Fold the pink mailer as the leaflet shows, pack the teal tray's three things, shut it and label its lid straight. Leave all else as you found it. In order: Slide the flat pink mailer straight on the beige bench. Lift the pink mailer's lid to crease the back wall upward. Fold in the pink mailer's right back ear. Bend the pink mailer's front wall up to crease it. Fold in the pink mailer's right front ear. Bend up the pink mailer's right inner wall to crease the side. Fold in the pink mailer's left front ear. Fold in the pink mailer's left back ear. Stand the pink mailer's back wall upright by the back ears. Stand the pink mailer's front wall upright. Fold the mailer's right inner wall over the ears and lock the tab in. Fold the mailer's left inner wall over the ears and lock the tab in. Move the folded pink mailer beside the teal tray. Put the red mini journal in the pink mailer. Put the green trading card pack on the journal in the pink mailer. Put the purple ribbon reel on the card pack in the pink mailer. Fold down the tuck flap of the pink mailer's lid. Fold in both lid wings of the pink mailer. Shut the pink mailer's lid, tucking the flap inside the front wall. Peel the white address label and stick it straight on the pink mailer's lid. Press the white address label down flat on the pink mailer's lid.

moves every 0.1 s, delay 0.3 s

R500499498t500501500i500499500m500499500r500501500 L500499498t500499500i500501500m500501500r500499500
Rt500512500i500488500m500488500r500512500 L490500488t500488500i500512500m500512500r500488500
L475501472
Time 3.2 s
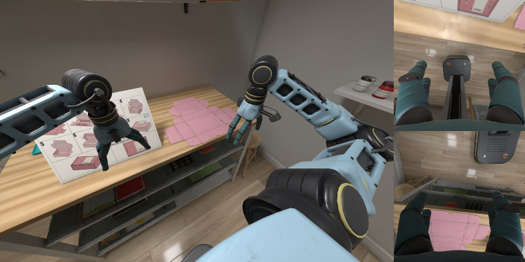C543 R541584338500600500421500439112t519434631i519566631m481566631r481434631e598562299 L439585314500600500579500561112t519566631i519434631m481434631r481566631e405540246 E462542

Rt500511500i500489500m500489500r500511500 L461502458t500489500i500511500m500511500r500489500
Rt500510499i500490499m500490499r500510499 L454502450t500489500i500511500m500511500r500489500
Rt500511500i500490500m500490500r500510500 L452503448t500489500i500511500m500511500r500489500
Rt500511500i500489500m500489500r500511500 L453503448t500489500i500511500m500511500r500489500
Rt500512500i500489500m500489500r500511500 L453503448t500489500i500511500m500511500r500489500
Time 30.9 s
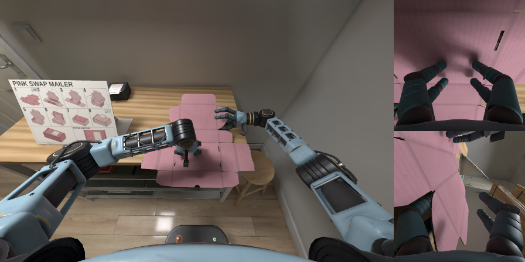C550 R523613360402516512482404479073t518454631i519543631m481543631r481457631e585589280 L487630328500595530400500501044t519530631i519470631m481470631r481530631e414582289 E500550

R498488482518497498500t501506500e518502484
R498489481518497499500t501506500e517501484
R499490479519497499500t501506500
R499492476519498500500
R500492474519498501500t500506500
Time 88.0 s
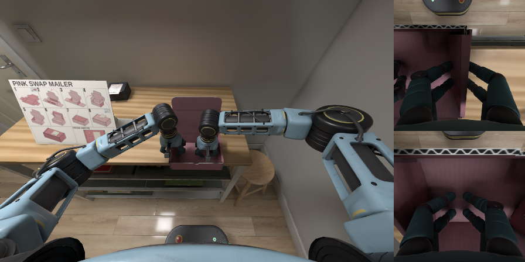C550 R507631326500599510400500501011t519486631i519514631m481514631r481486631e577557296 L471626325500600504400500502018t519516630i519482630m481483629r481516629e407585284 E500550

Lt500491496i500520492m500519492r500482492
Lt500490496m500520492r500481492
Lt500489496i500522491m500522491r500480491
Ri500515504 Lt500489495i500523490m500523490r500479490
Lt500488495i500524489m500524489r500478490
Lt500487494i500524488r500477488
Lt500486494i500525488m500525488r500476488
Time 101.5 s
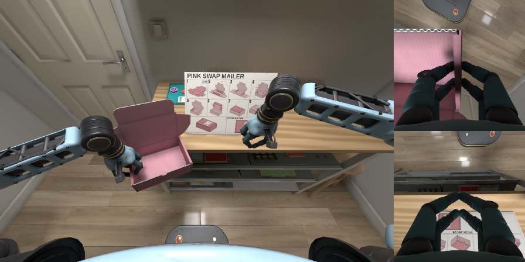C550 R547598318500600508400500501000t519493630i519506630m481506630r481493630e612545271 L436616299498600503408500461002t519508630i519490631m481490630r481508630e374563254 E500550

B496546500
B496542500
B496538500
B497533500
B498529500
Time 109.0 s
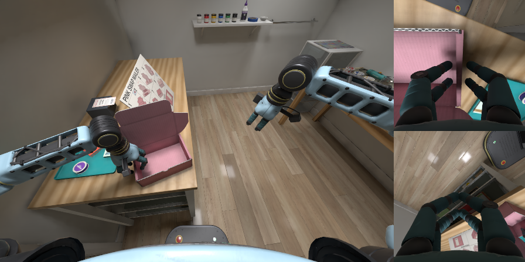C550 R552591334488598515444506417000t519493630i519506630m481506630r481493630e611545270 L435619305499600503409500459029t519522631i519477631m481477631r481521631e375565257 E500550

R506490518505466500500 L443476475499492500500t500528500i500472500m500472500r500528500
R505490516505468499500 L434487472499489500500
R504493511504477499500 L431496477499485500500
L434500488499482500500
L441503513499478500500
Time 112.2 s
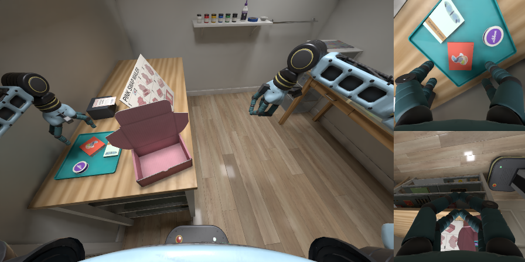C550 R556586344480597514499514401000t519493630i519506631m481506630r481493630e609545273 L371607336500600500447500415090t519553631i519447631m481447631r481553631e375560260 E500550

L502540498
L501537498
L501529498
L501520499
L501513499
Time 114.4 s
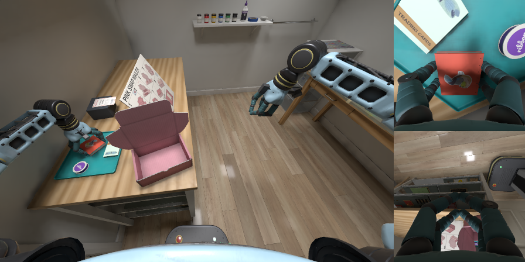C550 R556586344480597514499514401000t519493630i519506631m481507630r481494630e609545273 L372627335500600500447500415071t519543631i519456631m481457631r481544631e376565259 E500550

hold
hold
hold
hold
hold
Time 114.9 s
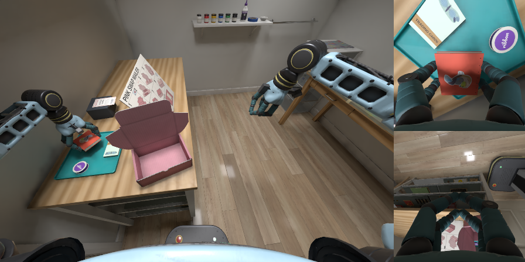C550 R556586344480597514499514401000t519493630i519506631m481507630r481494630e609545273 L372619335500600500447500415071t519543631i519456631m481457631r481544631e375564258 E500550

hold
L500499498
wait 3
L517491479500504500500
Rr500503498 L533484458500507500500
L545478442500510500500
L549477436500511500500
Rr500503499 L550477435499511499500
L551478435499513499500
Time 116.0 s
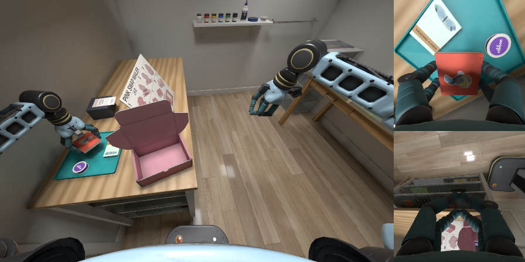C551 R556586344480597514499514401000t519493630i519506631m481507630r481494630e609545273 L378617327499600500443500418071t519543631i519456631m481457631r481544631e371558248 E500550

L551479435498520499500e500465458
L552481439498526499500
L559487462498526498500
L568494489499521498500
L575498511499516499500
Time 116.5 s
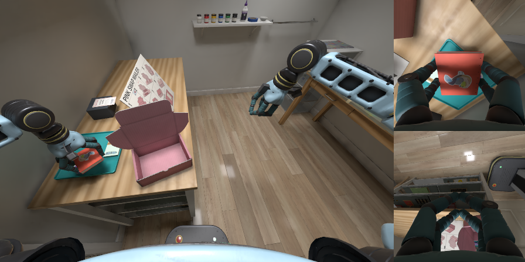C550 R556586344480597514499514401000t519493630i519506631m481506630r481493630e609545274 L398607301498600501427500432071t519543631i519456631m481457631r481544631e369542229 E500550

L579501522499513499500
L578502527500510499500
L577503529500508499500e541553584
L576505531e549538578
L572510532e552521569
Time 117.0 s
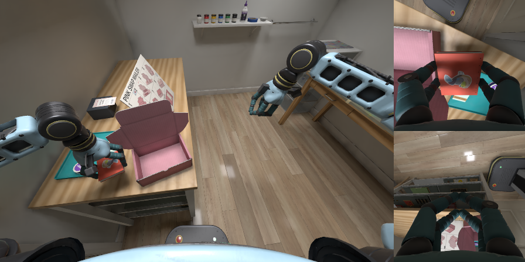C550 R556586344480597514499514401000t519493630i519506631m481506630r481493630e609545274 L427606300499600499411499454071t519543631i519456631m481457631r481544631e373561252 E500550

L559524527
Ri500497498 L543539520
L524550510
L510552503
L502543500
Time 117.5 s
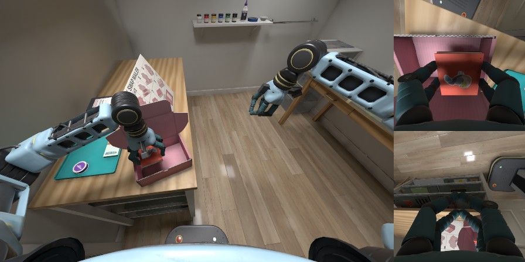C551 R555586344480597514499514401000t519493630i519506631m481506630r481493630e609545273 L456611312499600498409499459071t519543631i519456631m481457631r481544631e391573278 E500550

L499531499
L499519499
L499511499t500494500i500509500m500509500r500490500
L499505499501500500500t500498500i500503500m500503500r500497500
Lt500501500i500499500m500499500r500501500
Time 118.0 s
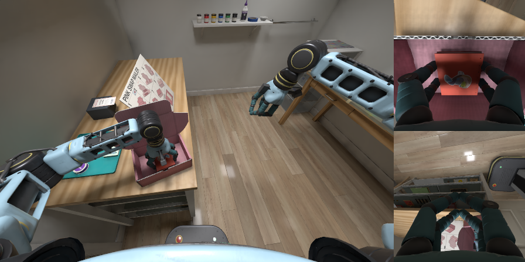C550 R556586344480597514499514401000t519493630i519506630m481506630r481493630e609545273 L461629314500600499409499459071t519543631i519456631m481457631r481544631e394579277 E500550

Lt500503500i500497500m500497500r500503500
Lt500505500i500495500m500495500r500505500
Lt500510500i500490500m500490500r500510500
L500500499t500508500i500493500m500492500r500508500
Lt500505500m500495500r500505500
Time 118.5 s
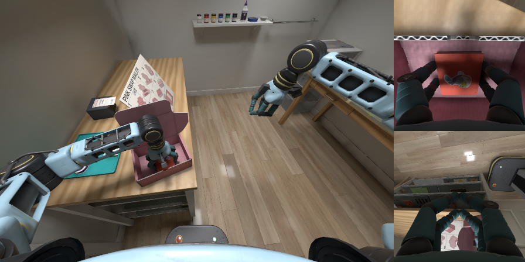C550 R555586344480597514499514401000t519493630i519506630m481506630r481493630e609545273 L460631314500600500409500459074t519545631i519454631m481455631r481545631e394579277 E500550

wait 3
Rm500496499
Ri500496499 L499499499
hold
L498500499
L499500499
hold
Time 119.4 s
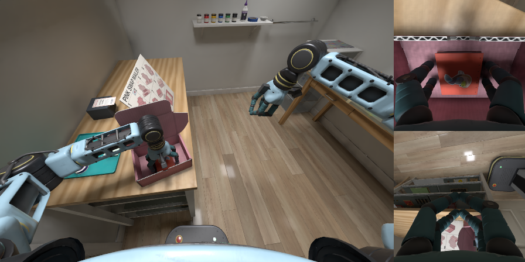C550 R555586344480597514499514401000t519493630i519506630m481506630r481493630e609545273 L460631314500600500409500459091t519554631i519447631m481447631r481553631e394579277 E500550

hold
L500492499
L499482499t500506500i500494500m500494500r500506500
L496462496
L490445492
L474443481
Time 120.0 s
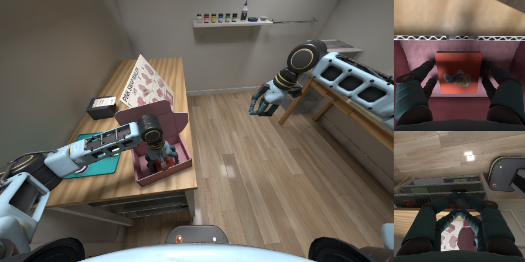C550 R555586344480597514499514401000t519493630i519506631m481506630r481493630e609545273 L460629314500600500409500459093t519555631i519446631m481446631r481554631e393578277 E500550

L457451471
L441466464
R499499498500500500500 L431477463499498500500
L425487467499490500500
L422493472499481501500
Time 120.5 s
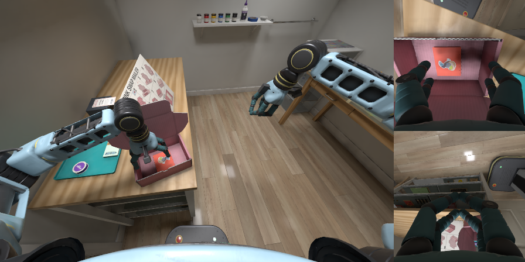C551 R555586344479597514499514401000t519493630i519506631m481506630r481493630e609545273 L451610308500600501409501459103t519560631i519441631m481440631r481559631e386571273 E500550

L420495476499475501500
L420496480499472501500e492445424
L424498493499469501500e499463445
L429501509500465501500
L435505527500460501500
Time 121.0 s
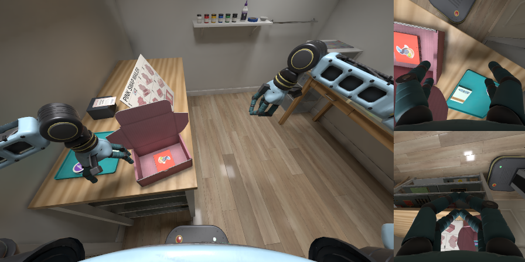C550 R556586344479597514499514401000t519493630i519506631m481506630r481493630e609545274 L416606296501600500422501438103t519560631i519441631m481440631r481560631e369547235 E500550

Ri500497498 L442506540500458501500
L465504554500457501500
L491500566500458501500
L511497574500459501500
L521496574501462501500
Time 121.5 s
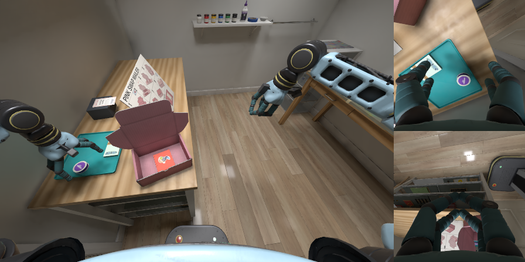C550 R556586344479597514499514401000t519493630i519506630m481506630r481493630e609545274 L391607305501600500461500408103t519560631i519441631m481440631r481560631e369544230 E500550

L519496553501473501500
R501499499
L506498508
hold
hold
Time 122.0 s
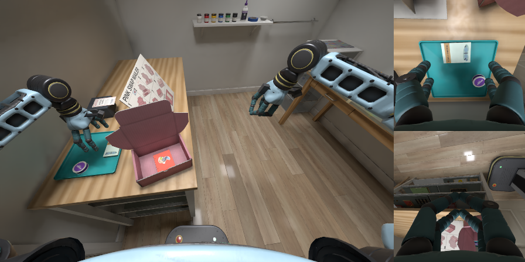C551 R556586344479597514499514401000t519493630i519506630m481506630r481493630e609545273 L394606331501600499513499401103t519560631i519441631m481440631r481560631e375561258 E500550

hold
hold
L501500500
L501499500
L501499500
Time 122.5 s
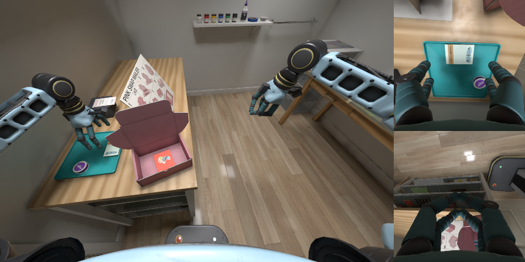C550 R556585344479597514499514401000t519493630i519506630m481506630r481493630e609545273 L395606333500600500514500401103t519560631i519441631m481440631r481560631e375561259 E500550

hold
Ri500496499
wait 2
L501513499
L500526499
L500536499
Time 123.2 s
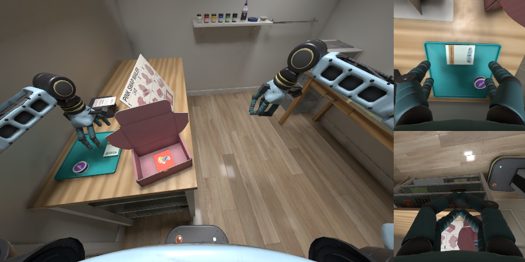C550 R556586344479597514499514401000t519493630i519506630m481506630r481493630e609545273 L395606333500600500514500401103t519560631i519441631m481440631r481560631e375562259 E500550

L500540499
L500541499e502507501
L500540499
L501533498
L501525498
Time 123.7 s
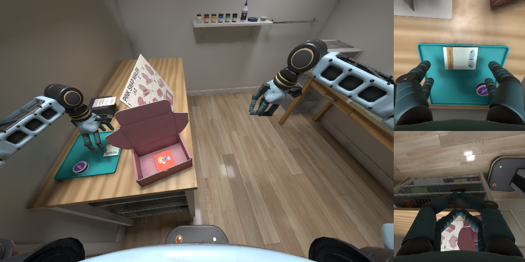C550 R556586344479597514499514401000t519493630i519506631m481506630r481493630e609545273 L395618333500600500514500401103t519560631i519441631m481440631r481560631e376565259 E500550

L500516498
L500509499
L500504499
hold
hold
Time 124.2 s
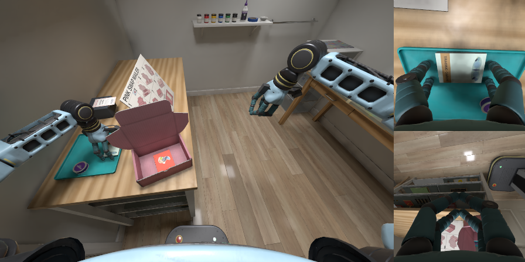C550 R556586344479597514499514401000t519493630i519506631m481506630r481493630e609545273 L395630333500600500514500401103t519560631i519441631m481440631r481560631e376567259 E500550

Lt500494500i500505500m500505500r500495500
Lt500488500i500511500m500511500r500488500
Lt500488500i500511500m500511500
Lt500490500i500511500m500511500r500489500
Lt500499500i500502500m500502500r500498500
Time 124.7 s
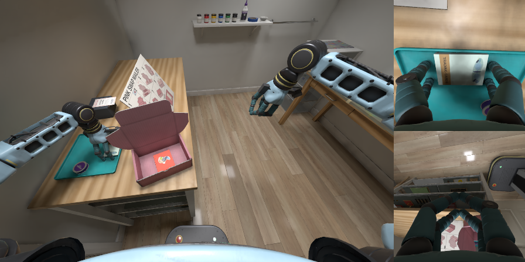C550 R556586344479597514499514401000t519493630i519506631m481506630r481493630e609545273 L395631333500600500514500401098t519557631i519443631m481443631r481557631e376567259 E500550

Rm500497498 Lt500496501i500508501m500507501r500494501
Lt500492501i500514502m500513502r500488502
hold
L501498499m500512501r500488501
L501494499i500512501
L501486499
L500473499
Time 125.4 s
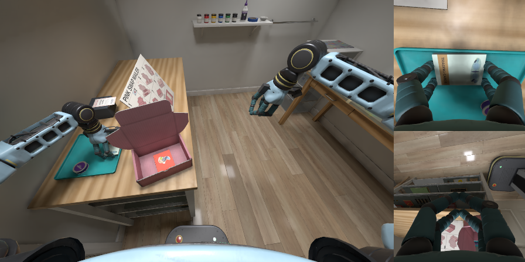C550 R556586344479597514499514401000t519493630i519506631m481506630r481493630e609545273 L395631333500600500514500401084t519550631i519450632m481450632r481550632e376567259 E500550

L500464499
L500470499
hold
hold
hold
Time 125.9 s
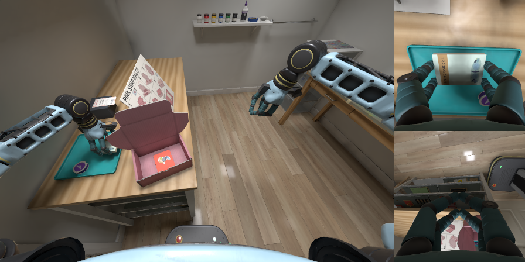C550 R556586344479597514499514401000t519493630i519506631m481506630r481493630e609545273 L395622333500600500514500401084t519550631i519450632m481450632r481550632e376565258 E500550

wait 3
L500499498
hold
L500499498
hold
hold
Rm500496499 L488485477500516500500
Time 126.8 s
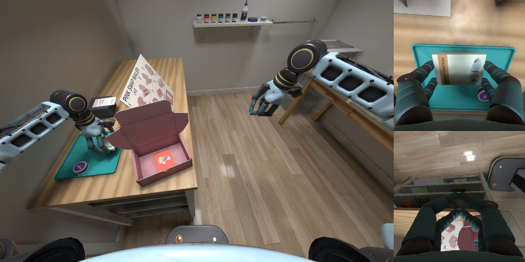C550 R556586344479597514499514401000t519493630i519506631m481506630r481493630e609545273 L395620333500600500514500401084t519550631i519450632m481450632r481550632e375564258 E500550

Ri500497499 L477472456500531500500
L476464439500541500500
Ri500497498 L488466434500543500500
L513474434499542500500
L538483437499540500500
L556490444498538500500
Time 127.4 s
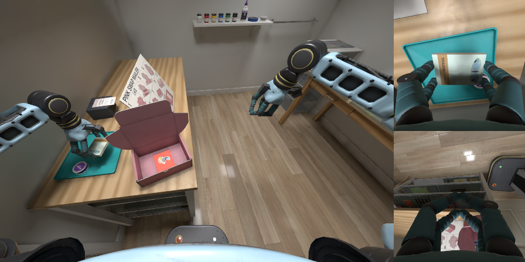C551 R556586344479597514499514401000t519493630i519506631m481506630r481493630e609545273 L389613322500600501487501401084t519549631i519450632m481450632r481550632e370556246 E500550

L565494455498536499500
L573497477498534499500
L578499500499532499500
L582501517499530499500e510560579
L583501525500527499500e525562589
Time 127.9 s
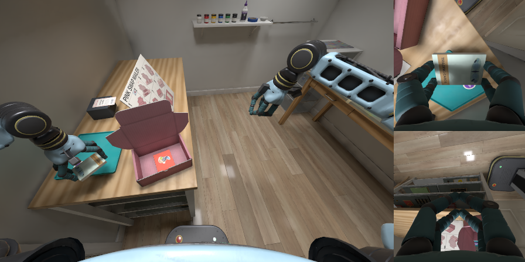C550 R556586344479597514499514401000t519493630i519506630m481506630r481493630e609545274 L405605297499600501432500427084t519549631i519450632m481450632r481550632e369544231 E500550

L582502531500519499500e540554590
L580506534e551544583
L575516534
L566529530
L545542520
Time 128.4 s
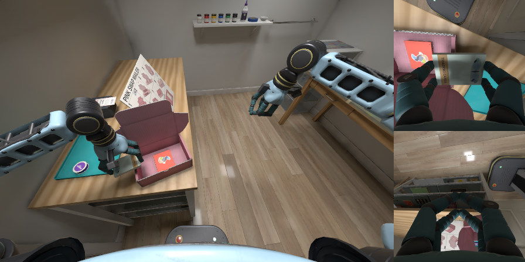C551 R556586344480597514499514401000t519493630i519506630m481506630r481493630e609545273 L439606304500600499410499457084t519549631i519450632m481450632r481550632e380567266 E500550

L523548510
L507542502502500499500
L500531499
L499519499
L499511499t500494501i500509501m500508501r500491501
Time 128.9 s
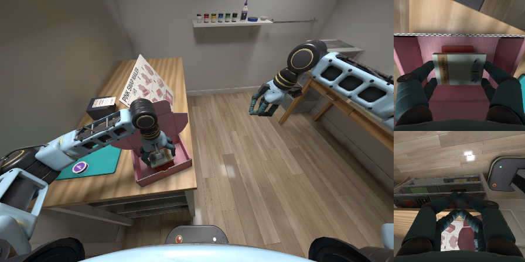C551 R555586344479597514499514401000t519493630i519506630m481506630r481493630e609545273 L460621314499600499409499459084t519549631i519450632m481450632r481550632e394578278 E500550

L499506499t500498500i500503500m500503500r500497500
Ri500496499 L499503499t500501500i500499500m500499500r500501500
Lt500503500i500497500m500497500r500503500
Lt500505500i500495500m500495500r500505500
Lt500509500i500491500m500491500r500509500
